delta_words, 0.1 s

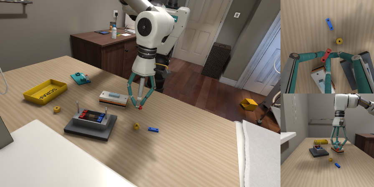R 40 355 451, 0 100 0, -89 0 -45, 8, tips 0 -14 199, 6 7 198, -6 7 197. Base. Camera 1214, 8 55 83, 99 -14 0

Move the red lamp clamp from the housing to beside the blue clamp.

R right 29 down 46 away 7 ccw 9 tipright 1 close 8t500510497i494493497m505494497 B500500500
